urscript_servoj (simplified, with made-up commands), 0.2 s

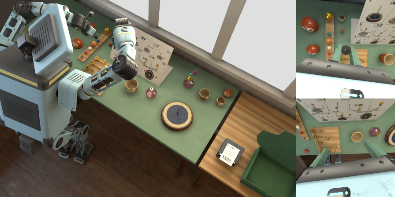R joints -2 133 31 106 127 -79 33, 447 -339 302, -1 0 -100, 0 -100 0, 110. L joints 136 3 -103 88 -92 66 66, 529 -92 239, 42 -18 -89, -38 -92 0, 25. Torso joints 435. Base. Camera -469 -855 1635, 44 17 -88, 39 -92 2
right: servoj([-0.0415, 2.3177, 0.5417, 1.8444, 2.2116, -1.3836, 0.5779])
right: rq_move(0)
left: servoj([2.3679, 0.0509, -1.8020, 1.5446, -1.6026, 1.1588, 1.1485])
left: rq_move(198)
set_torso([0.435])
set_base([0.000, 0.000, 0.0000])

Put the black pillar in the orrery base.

right: servoj([-0.0398, 2.3156, 0.5409, 1.8458, 2.2109, -1.3839, 0.5778])
left: servoj([2.3687, 0.0499, -1.8018, 1.5451, -1.6026, 1.1595, 1.1499])
left: rq_move(254)
set_base([-0.005, -0.022, -0.0080])
